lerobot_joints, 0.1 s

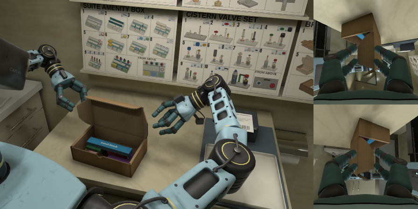R joints 83 33 -75 54 -48 95 0, 546 -123 153, -30 74 -60, -91 -40 -4, 39, tips 19 -28 131, 19 28 132, -19 28 131, -19 -28 131. L joints 98 38 -107 49 -26 96 -14, 544 199 155, -29 -74 -60, 92 -39 4, 38, tips 18 27 131, 19 -27 131, -19 -27 131, -19 27 131. Torso joints 658. Base. Camera -126 -350 690, 79 28 -55, 35 -94 2
{"right_j1.pos": 83.3, "right_j2.pos": 33.2, "right_j3.pos": -75.5, "right_j4.pos": 54.3, "right_j5.pos": -47.8, "right_j6.pos": 94.8, "right_j7.pos": -0.1, "right_grip.pos": 35, "right_thumb_x.pos": 18.5, "right_thumb_y.pos": -27.8, "right_thumb_z.pos": 131.1, "right_index_x.pos": 18.6, "right_index_y.pos": 27.7, "right_index_z.pos": 131.6, "right_middle_x.pos": -18.6, "right_middle_y.pos": 27.9, "right_middle_z.pos": 131.4, "right_ring_x.pos": -18.6, "right_ring_y.pos": -28.0, "right_ring_z.pos": 131.3, "left_j1.pos": 98.0, "left_j2.pos": 38.3, "left_j3.pos": -107.3, "left_j4.pos": 49.1, "left_j5.pos": -25.6, "left_j6.pos": 96.4, "left_j7.pos": -14.4, "left_grip.pos": 34, "left_thumb_x.pos": 18.5, "left_thumb_y.pos": 26.9, "left_thumb_z.pos": 130.9, "left_index_x.pos": 18.6, "left_index_y.pos": -27.3, "left_index_z.pos": 130.8, "left_middle_x.pos": -18.6, "left_middle_y.pos": -27.0, "left_middle_z.pos": 131.3, "left_ring_x.pos": -18.6, "left_ring_y.pos": 27.2, "left_ring_z.pos": 131.1, "t1.pos": 657.9, "forward.pos": 0.0, "left.pos": 0.0, "turn_left.pos": 0.0}

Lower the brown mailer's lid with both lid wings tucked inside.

{"right_j1.pos": 83.3, "right_j2.pos": 32.4, "right_j3.pos": -75.5, "right_j4.pos": 54.7, "right_j5.pos": -47.9, "right_j6.pos": 93.8, "right_j7.pos": 0.8, "right_grip.pos": 34, "right_thumb_x.pos": 18.5, "right_thumb_y.pos": -27.3, "right_thumb_z.pos": 131.1, "right_index_x.pos": 18.6, "right_index_y.pos": 27.4, "right_index_z.pos": 131.7, "right_middle_x.pos": -18.6, "right_middle_y.pos": 27.5, "right_middle_z.pos": 131.4, "right_ring_x.pos": -18.6, "right_ring_y.pos": -27.0, "right_ring_z.pos": 131.3, "left_j1.pos": 98.0, "left_j2.pos": 37.9, "left_j3.pos": -107.1, "left_j4.pos": 50.3, "left_j5.pos": -25.5, "left_j6.pos": 95.1, "left_j7.pos": -13.6, "left_grip.pos": 34, "left_thumb_x.pos": 18.5, "left_thumb_y.pos": 26.7, "left_thumb_z.pos": 130.9, "left_index_x.pos": 18.6, "left_index_y.pos": -27.1, "left_index_z.pos": 130.8, "left_middle_x.pos": -18.6, "left_middle_y.pos": -27.2, "left_middle_z.pos": 131.2, "left_ring_x.pos": -18.6, "left_ring_y.pos": 27.3, "left_ring_z.pos": 131.1, "t1.pos": 657.9, "forward.pos": 0.3, "left.pos": 0.0, "turn_left.pos": 0.0}
